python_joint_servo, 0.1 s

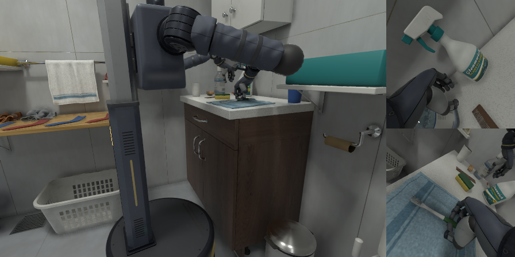R joints 70 28 -78 99 84 -60 -18, 485 23 871, 1 0 -100, 11 99 0, 3, tips 18 33 107, 19 58 108, 6 44 65, -10 42 57, -21 42 52. L joints 64 56 -51 93 49 -70 22, 649 366 971, 14 17 -98, -99 10 -13, 30, tips 15 -24 124, 21 -69 125, 4 -69 125, -12 -70 122, -27 -72 109. Torso joints 639. Base. Camera -173 -810 1000, 40 88 -26, 91 -42 -3
right.servo_j([1.230, 0.489, -1.355, 1.726, 1.465, -1.041, -0.317])
right.gripper.move(0.003)
right.move_thumb(0.018, 0.033, 0.107)
right.move_index(0.019, 0.058, 0.108)
right.move_middle(0.006, 0.044, 0.065)
right.move_ring(-0.010, 0.042, 0.057)
right.move_little(-0.021, 0.042, 0.052)
left.servo_j([1.110, 0.980, -0.885, 1.630, 0.861, -1.222, 0.390])
left.gripper.move(0.030)
left.move_thumb(0.015, -0.024, 0.124)
left.move_index(0.021, -0.069, 0.125)
left.move_middle(0.004, -0.069, 0.125)
left.move_ring(-0.012, -0.070, 0.122)
left.move_little(-0.027, -0.072, 0.109)
torso.move(0.639)
base.move(0.000, 0.000, 0.000)

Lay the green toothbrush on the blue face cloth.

right.servo_j([1.221, 0.490, -1.358, 1.721, 1.460, -1.034, -0.324])
right.gripper.move(0.000)
right.move_thumb(0.018, 0.037, 0.105)
right.move_index(0.019, 0.054, 0.106)
left.move_index(0.021, -0.069, 0.126)
